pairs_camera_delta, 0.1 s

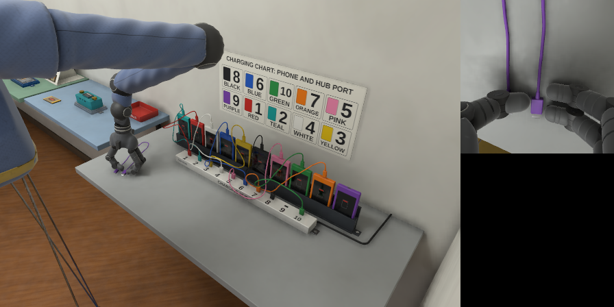R -424 70 1372, -8 88 47, 97 17 -15, 18, tips 0 -21 159, 15 20 160, -15 20 161. Base. Camera 1661, 1 -84 -54

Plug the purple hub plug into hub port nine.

position x=+0 y=+1 z=+0 grip=-11 thumb thumb_x=+0 thumb_y=+6 thumb_z=+0 index index_x=+0 index_y=-5 index_z=+0 middle middle_x=+0 middle_y=-6 middle_z=+0 | base forward=+0 left=+0 turn_left=+0.0
